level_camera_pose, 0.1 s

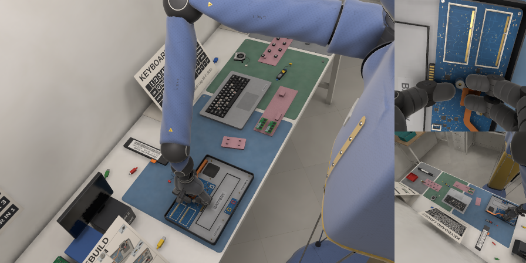R -188 1217 669, 0 100 5, -89 -2 46, 12, tips 0 -18 159, 15 16 160, -15 16 160. Base. Camera 1239, -11 77 63, 99 14 0
R453804417500600505411498546012t500500500i500500500m500500500 B500500500

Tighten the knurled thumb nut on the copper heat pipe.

Rt500501500i500499500
